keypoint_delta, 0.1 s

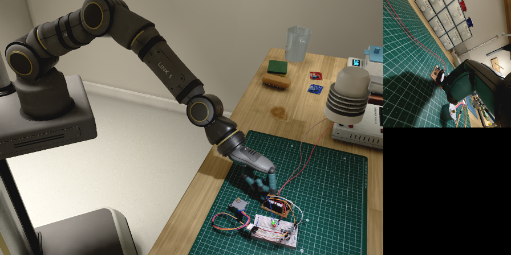R 148 536 512, 14 93 -33, 82 -29 -49, 0, tips 18 37 68, 15 39 104, 5 37 63. Camera 559, 0 58 82, 100 0 0

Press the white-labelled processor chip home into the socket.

R500499501t500500500i500500501m500500500
